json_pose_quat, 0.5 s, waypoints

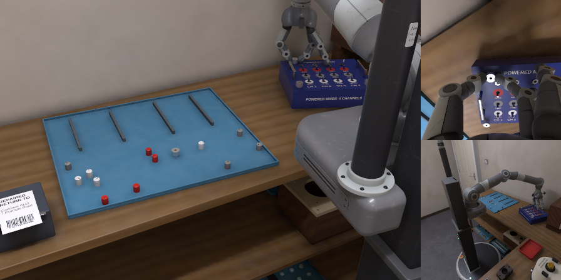R 778 -172 893, 0 0 -100, -36 -93 0, 16, tips 0 -21 175, 30 100 174, 0 18 178, -30 102 173. Base. Camera -567 600 1549, 79 -28 -55, -33 -94 0
{"arm": {"position": [0.778, -0.172, 0.893], "rotation": [0.000, 0.983, -0.183, 0.000], "gripper": 0.016, "thumb": [0.000, -0.021, 0.175], "index": [0.030, 0.100, 0.174], "middle": [0.000, 0.018, 0.178], "ring": [-0.030, 0.102, 0.173]}, "base": [0.000, 0.000, 0.000]}

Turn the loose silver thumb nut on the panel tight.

{"arm": {"position": [0.777, -0.171, 0.904], "rotation": [0.000, 0.982, -0.188, 0.000], "gripper": 0.024, "thumb": [0.000, -0.024, 0.175], "index": [0.030, 0.103, 0.173], "middle": [0.000, 0.022, 0.178], "ring": [-0.030, 0.104, 0.172]}}
